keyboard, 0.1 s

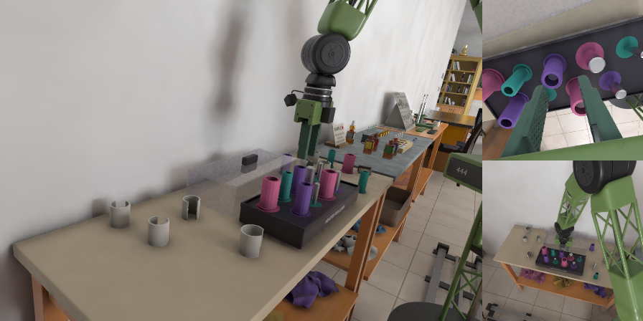R 184 199 751, 0 100 0, 59 0 81, 40. Base. Camera 332, 3 29 96, 99 -11 0

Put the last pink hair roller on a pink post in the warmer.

B -13 -12 0.4
